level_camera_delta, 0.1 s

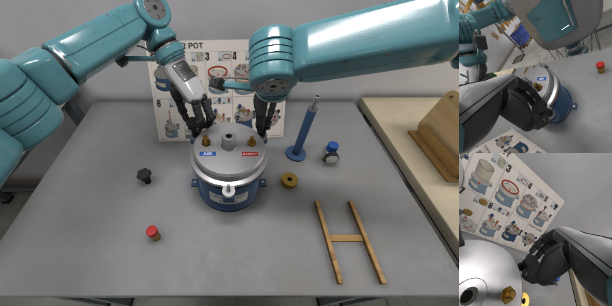R 82 334 382, 0 100 0, 35 0 93, 36, tips 16 20 124, 25 70 125, 5 71 125. L -86 336 379, -1 100 0, -76 0 65, 35, tips 16 -21 124, 23 -72 126, 3 -71 125. Base. Head 0 50. Camera 1280, 0 77 64, 100 0 0

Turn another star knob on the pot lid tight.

R501500499500448500510t499495500i497505500m499505500 L500500500500448500510t500505500i499493500m501494500 B500500500
